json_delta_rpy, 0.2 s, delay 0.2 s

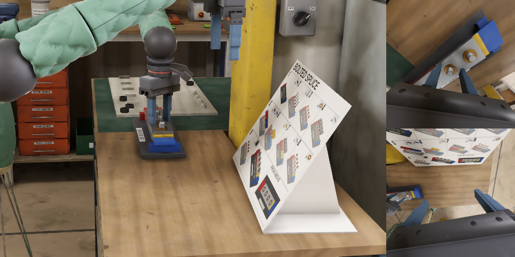R 604 -713 332, 0 0 -100, 0 -100 0, 110. L 555 -345 71, 0 0 -100, -86 -52 0, 44. Camera 164 -1978 581, 27 91 -30, 96 -28 3

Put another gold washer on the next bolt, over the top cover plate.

{"left": {"position": {"x": 8.0, "y": 25.1, "z": 20.5}, "rotation": {"roll": 0.1, "pitch": 0.0, "yaw": 2.7}}}
